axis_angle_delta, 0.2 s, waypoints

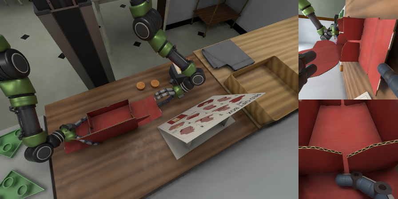R 406 -111 15, 8 81 -58, 100 -6 4, 107, tips 0 -89 139, 12 83 142, -12 -11 129. L 425 273 82, -4 -98 -20, 1 20 -98, 96, tips 0 56 146, 12 -57 147, -12 -57 147. Base. Camera 700 57 736, -41 23 -88, 43 90 3

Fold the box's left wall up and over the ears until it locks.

right position: 0.0 0.2 -0.4; rotation: 0.04 -0.91 -0.41 0.7; gripper: 9.2; thumb: 0.0 1.2 0.7; index: 0.0 -1.4 0.6; middle: 0.0 0.4 0.4
left position: -0.2 -1.0 0.9; rotation: -0.98 0.19 0.00 2.2; gripper: 9.2; thumb: 0.0 -0.5 0.1; index: 0.0 -0.1 0.0; middle: 0.0 -0.1 0.0
base: 0.0 0.0 0.0
